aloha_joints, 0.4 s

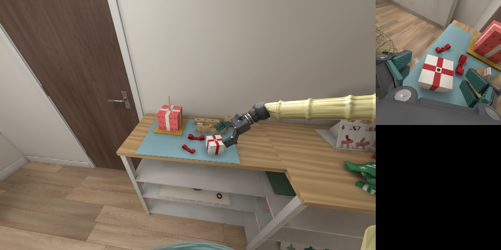R joints 146 61 21 116 -11 -48 89, 620 -245 109, -1 81 -58, 100 1 0, 112. Torso joints 579. Camera 137 -13 544, 81 -11 -58, -13 -99 0
[2.555, 1.059, 0.373, 2.030, -0.197, -0.830, 1.557, 1.00, 0.579]

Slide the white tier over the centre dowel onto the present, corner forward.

[2.461, 1.054, 0.402, 2.031, -0.202, -0.769, 1.505, 1.00, 0.579]
